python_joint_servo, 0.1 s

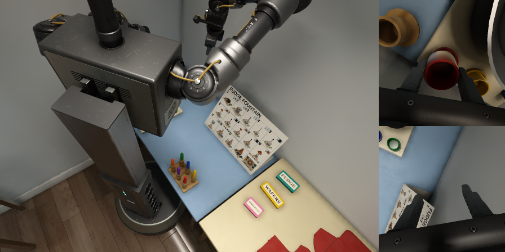R joints 123 29 -119 125 -57 -3 87, 505 -167 1227, 33 13 -94, 93 11 34, 68. L joints 73 14 -128 54 -46 9 -141, 581 242 840, -1 0 -100, -98 19 0, 53. Torso joints 922. Base. Camera -360 -376 1867, 52 17 -83, 37 -93 4
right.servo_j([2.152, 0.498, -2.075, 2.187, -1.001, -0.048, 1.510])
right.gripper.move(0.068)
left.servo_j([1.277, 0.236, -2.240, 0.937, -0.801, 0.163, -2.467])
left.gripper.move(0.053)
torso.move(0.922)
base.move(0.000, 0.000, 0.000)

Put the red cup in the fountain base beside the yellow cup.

right.servo_j([2.151, 0.500, -2.075, 2.188, -1.001, -0.049, 1.508])
left.servo_j([1.230, 0.227, -2.283, 0.869, -0.745, 0.193, -2.553])
left.gripper.move(0.045)
